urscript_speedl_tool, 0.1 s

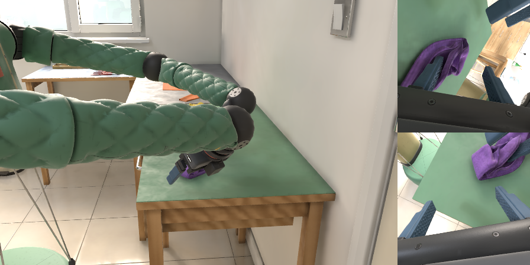R -21 384 748, -42 74 52, 78 0 63, 100. L -8 392 868, -63 59 -50, -46 -81 -37, 66. Base. Camera 1220, 0 35 94, 100 0 0

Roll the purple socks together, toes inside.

speedl(in_tool([0.000, 0.000, 0.000, 0.00, 0.00, 0.00]), a=5) # right
rq_move(23) # right
speedl(in_tool([0.029, -0.005, -0.040, 0.08, -0.02, -0.01]), a=5) # left
rq_move(101) # left
set_base([0.000, 0.000, 0.00])
